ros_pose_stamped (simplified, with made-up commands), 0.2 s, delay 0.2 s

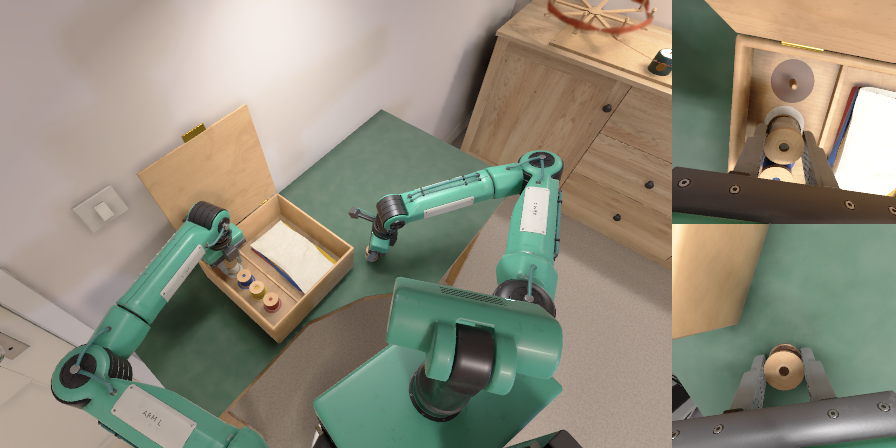R 472 -226 27, 14 15 -98, 70 -71 -1, 36. L 624 142 106, 0 0 -100, 25 -97 0, 36. Base. Camera 29 182 1019, 48 -31 -82, -57 -82 -2
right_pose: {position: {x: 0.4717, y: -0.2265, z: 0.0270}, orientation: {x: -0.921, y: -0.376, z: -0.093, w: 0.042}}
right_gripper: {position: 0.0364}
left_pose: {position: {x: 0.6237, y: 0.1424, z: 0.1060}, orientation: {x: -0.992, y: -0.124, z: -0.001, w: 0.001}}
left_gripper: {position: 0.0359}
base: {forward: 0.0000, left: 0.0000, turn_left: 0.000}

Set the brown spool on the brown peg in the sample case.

right_pose: {position: {x: 0.4718, y: -0.2264, z: 0.0271}, orientation: {x: -0.921, y: -0.376, z: -0.093, w: 0.042}}
right_gripper: {position: 0.0267}
left_pose: {position: {x: 0.6234, y: 0.1424, z: 0.0947}, orientation: {x: -0.992, y: -0.124, z: -0.001, w: 0.001}}
left_gripper: {position: 0.0261}
